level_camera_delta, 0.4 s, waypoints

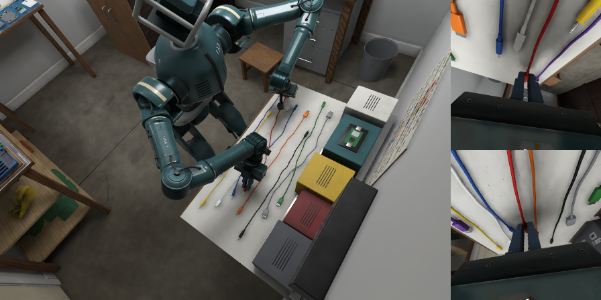R -64 945 362, -24 89 -39, 85 -1 -53, 9. L 136 944 797, 21 89 41, -91 2 42, 9. Base. Camera 982, -14 86 48, 99 15 0

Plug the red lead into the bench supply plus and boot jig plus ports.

R577391563496458492491 L548387489495549492491 B500500500
